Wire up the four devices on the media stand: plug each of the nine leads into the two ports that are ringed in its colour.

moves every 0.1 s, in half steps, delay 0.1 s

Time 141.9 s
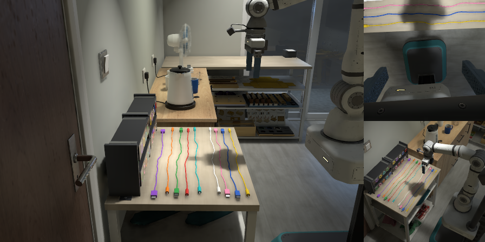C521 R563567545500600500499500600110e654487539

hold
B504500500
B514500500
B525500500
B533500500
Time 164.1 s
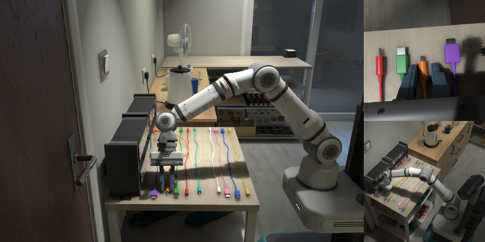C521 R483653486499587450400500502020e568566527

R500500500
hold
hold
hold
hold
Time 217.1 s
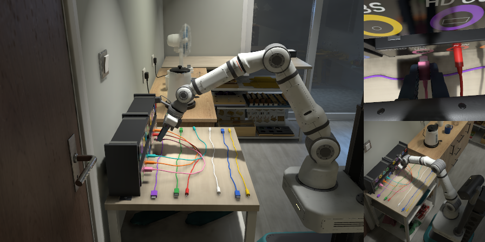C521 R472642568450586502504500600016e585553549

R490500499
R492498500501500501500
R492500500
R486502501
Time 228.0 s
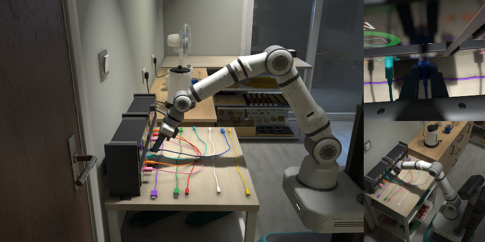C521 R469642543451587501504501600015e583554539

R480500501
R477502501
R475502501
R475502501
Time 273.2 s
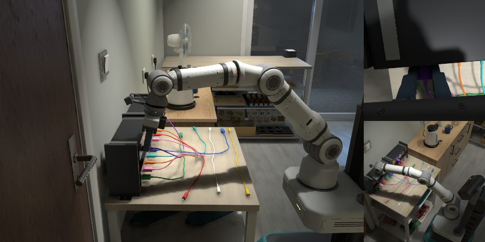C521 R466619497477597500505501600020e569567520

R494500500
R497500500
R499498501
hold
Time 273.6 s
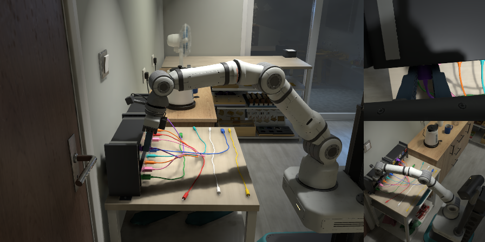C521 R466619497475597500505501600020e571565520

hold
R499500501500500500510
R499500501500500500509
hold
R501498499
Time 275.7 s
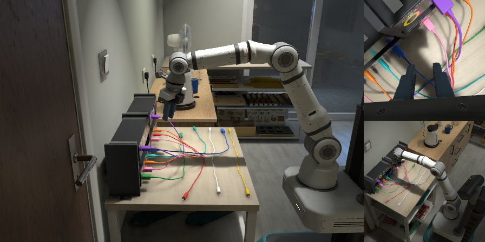C521 R484613555480597515563501578025e588551541

R525506604501530499500
R525510604500528500500
R526508602501528501500
R525510604501530499500
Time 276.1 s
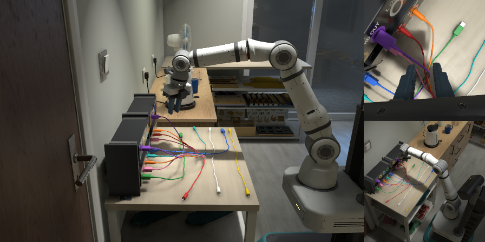C521 R489614577484597519578501562025e590550547

R523520597501530499500
R520532585500532500500
R517548561501532501500
R510566531503532500500
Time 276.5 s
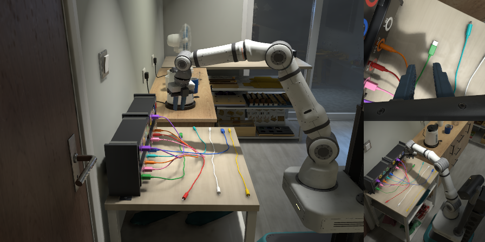C521 R495618598489597523590501543025e589552554

R505576510501530499500
R503578500500530500500
R503574500500528500500
R503568497500526500500
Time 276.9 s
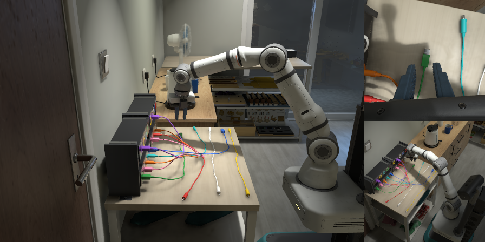C521 R496634602495597525598500520025e584555557

R503560500500522500500
R501546501501516501500
R503528500500510500500
R501512499
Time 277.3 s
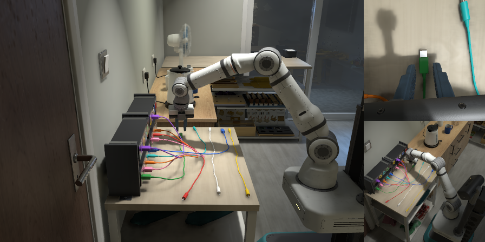C521 R497647602499597526600500504025e580558558

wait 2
R500498500
hold
R500500500
R499508501501504501500
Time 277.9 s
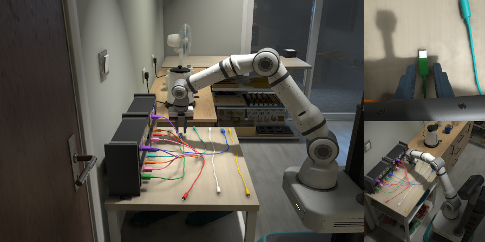C521 R497649602500597526600500502025e579559558

R497514503501506501500
R499518501
R499518501500502500500
R500514500
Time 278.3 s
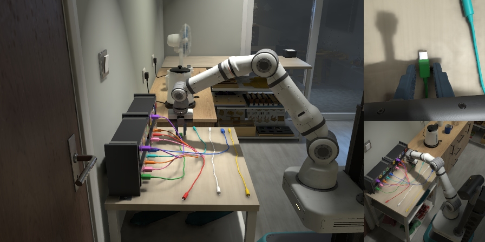C521 R496652602500597526600500499025e578560558

R500510500
hold
R500502500
R500500500500500500475
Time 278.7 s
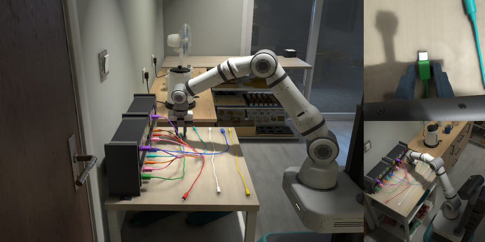C521 R496654602500597526600500499025e577560558

hold
hold
hold
R501496501
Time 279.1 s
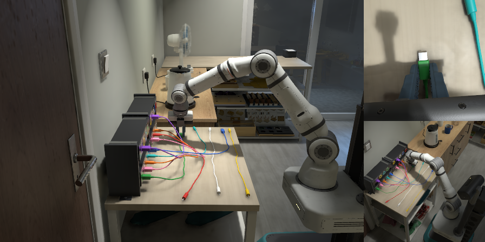C521 R496654602500597526600500499015e577560558

R500478500500494500500
R499454501500486500500
R497430500500480500500
R497414500500476500500
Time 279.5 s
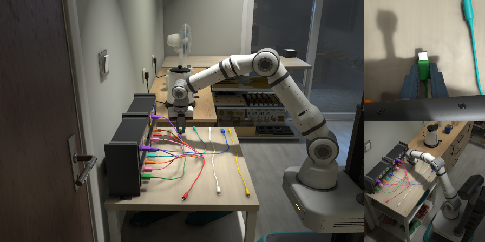C521 R496647602498597526600500506015e579559558

R499408499500474500500
R499408499500472500500
R497410494500470500500
R493414483499470499500
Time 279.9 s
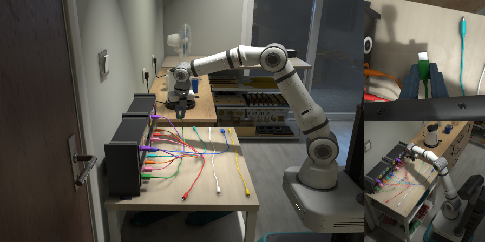C521 R496628602493596525597500526015e585554556

R487434458500466500500
R481458434500464500500
R479476419500462500500
R477488412500462500500
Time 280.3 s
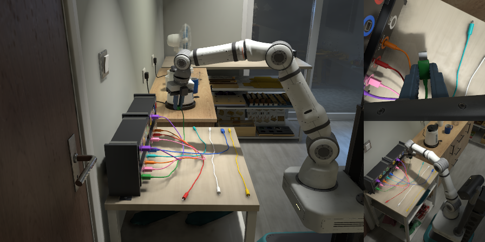C521 R492615592487597523587500549015e589552553

R477494409500464500500
R477496409500464500500
R478498410499462499500
R480500409499462499500
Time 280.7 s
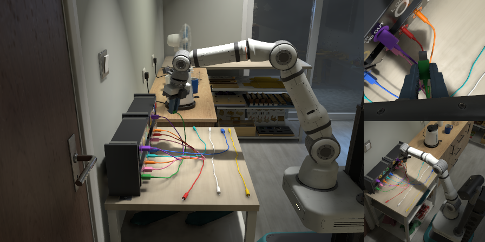C521 R487614572481596519570500572015e590550546

R478500408500462500500
R477500409500462500500
R477500409497464500500
R479500413497464500500
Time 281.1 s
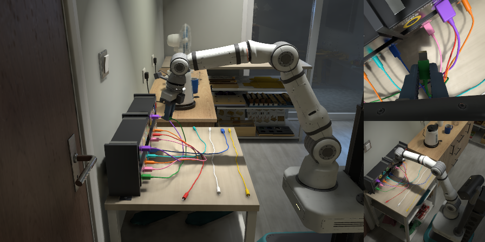C521 R482614553477597513547499588015e589551541

R476504425500462500500
R474512442500462500500
R471518463500466500500
R475520480499470501500
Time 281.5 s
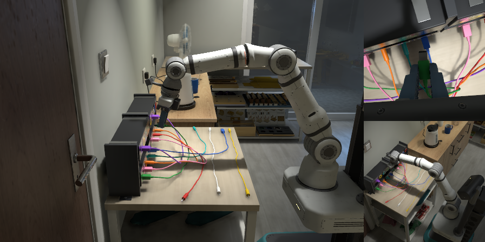C521 R477615538475597506521499598015e585553537

R480518490499474501500
R483514495500482500500
R491506498500490500500
hold
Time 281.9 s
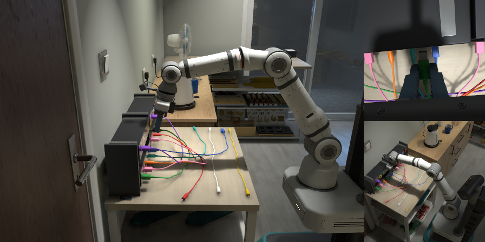C521 R472619536474597502504499600015e581555537

R501498501
hold
hold
hold
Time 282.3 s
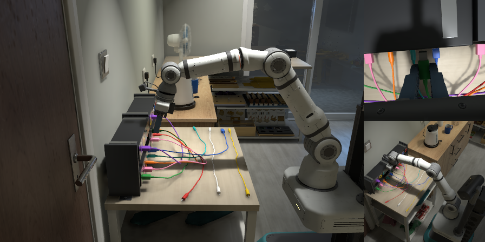C521 R472619536474596501504500600015e581556537

R500500500
R494502500
R492502500500502497500
R489500501
R489498501500500500500
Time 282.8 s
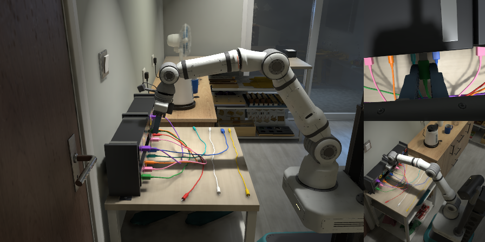C521 R471619536475597501504500600015e579557537

R486500501
R486502501
R485502502
R483504501
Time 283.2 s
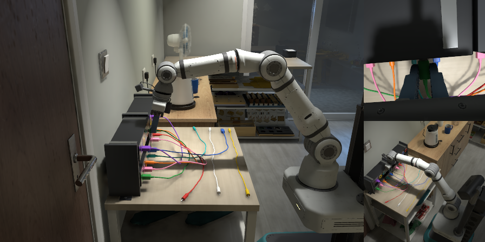C521 R469619536475597501504500600015e577558537

R480504501
R477504501
R476504503
R477504501
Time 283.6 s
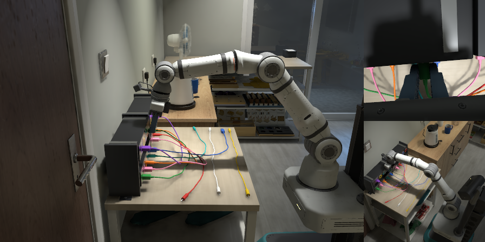C521 R468619536476597501504500600015e575560537

hold
R485504502
R489504501
R493504502
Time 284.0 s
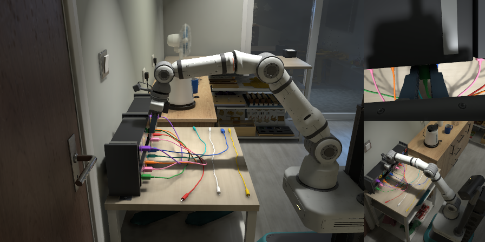C521 R468619536476597501504500600015e574560537

R497504500
R499504501
hold
hold
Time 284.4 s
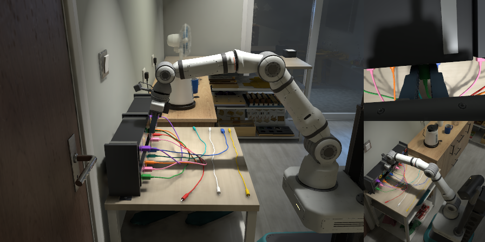C521 R468619536475597501504500600015e576559537

R500502500500500500510
R500502500500500500507
hold
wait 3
R504494501500502500500
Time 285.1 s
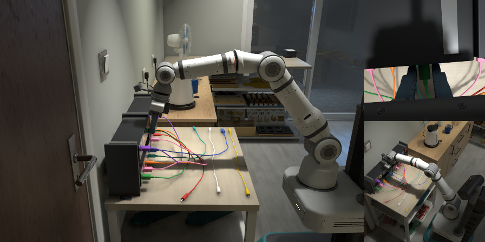C521 R468619536475597501504500600022e576559537

R510480501500506500500
R522472512500514503500
R537470531500524506500
R551478554500532506500
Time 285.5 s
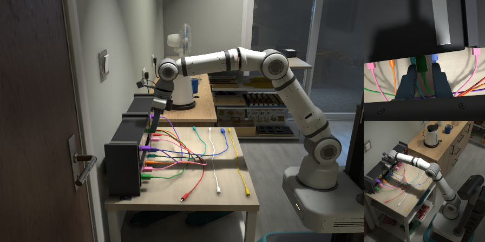C521 R471616538474596503511500599022e579557537

R558494574500536506500
R558506582503536506500
R558508585503536506500
R558508582503536506500
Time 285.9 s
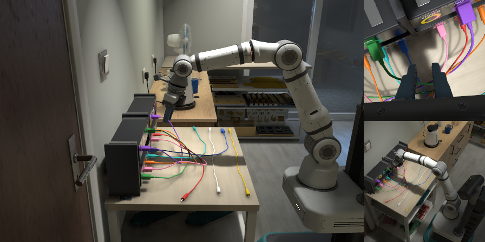C521 R483615553471595511537500593022e591549540

R559510583503536506500
R559510583504536504500
R559514581504538504500
R558518579504538504500
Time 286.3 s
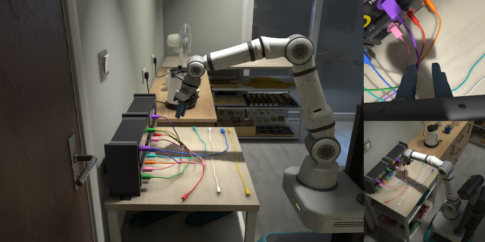C521 R496617571472594521561500580022e602545543

R558520579504536504500
R558526576504536504500
R556530575506536503500
R556534572506536503500
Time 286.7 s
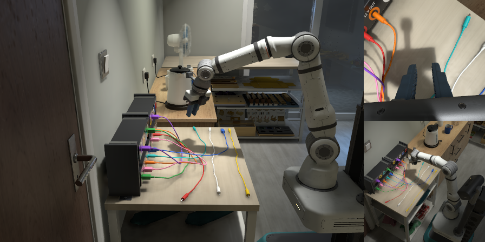C521 R509622588476592531580500560022e609543545

R555540571506536503500
R556546569506536503500
R554550568507538501500
R551550565507538501500
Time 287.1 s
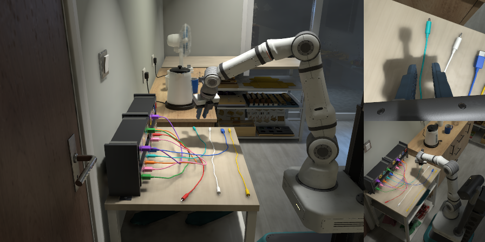C521 R521631603484590540593500536022e611542548

R550552564507536501500
R544550559507534501500
R532546545507532501500
R517538532506528500500
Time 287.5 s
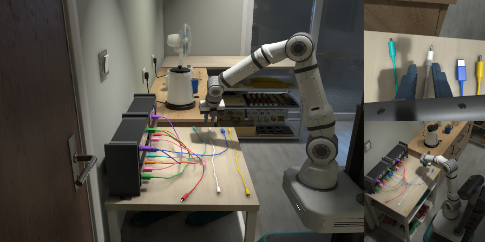C521 R531642616495588548599500510022e607544552

R508530521503522500500
R503518511503514500500
R502506504
hold
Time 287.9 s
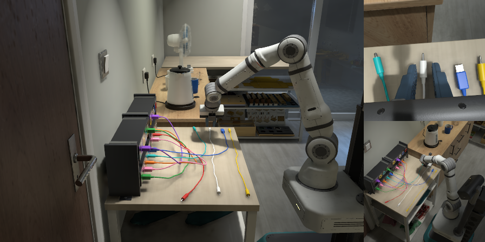C521 R533648620502587550600500496022e602546555

R500500500
hold
R499504501500502500500
R497512506500506500500
R497518506500508500500
R499520504
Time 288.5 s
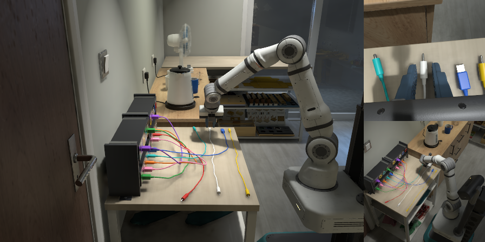C521 R533649621503587550600500494022e600547556

R499516501500502500500
R500514500
R500508500
R500504500
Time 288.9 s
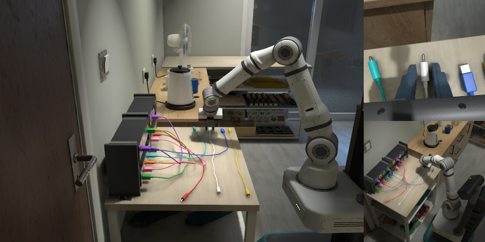C521 R533653621505587550600500491022e598548557

hold
R500500500500500500478
hold
hold
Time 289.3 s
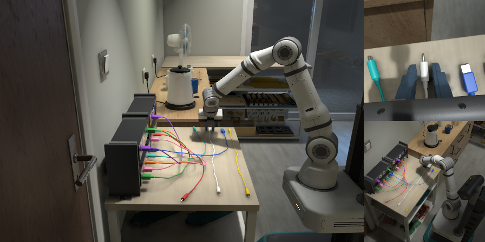C521 R533653621504587550600500492019e597548558

hold
hold
hold
R500492500500496500500
R499478499500490500500
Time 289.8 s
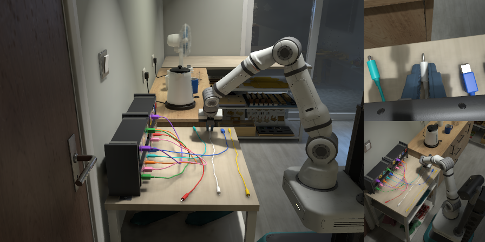C521 R532653621504587550600500492011e597548558

R493460499500480500500
R483448495500470500500
R473444491499466501500
R467448489499464501500
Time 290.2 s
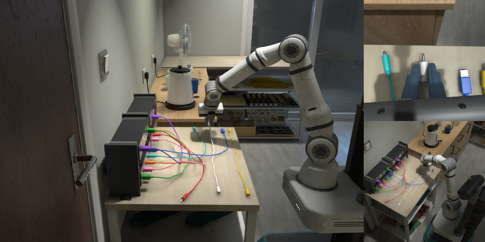C521 R530644620496587550600500509011e603546555

R460454488500464500500
R454462485500462500500
R448472483500462500500
R445478483500464500500
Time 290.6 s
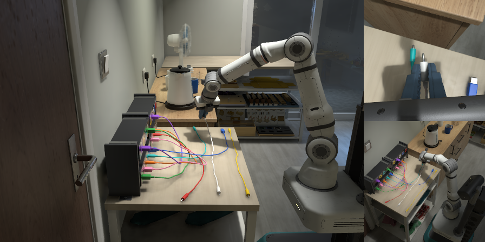C521 R521635618482587547593500536011e607544553

R441486482500464500500
R440492483500464500500
R438498485500462500500
R438504485500462500500
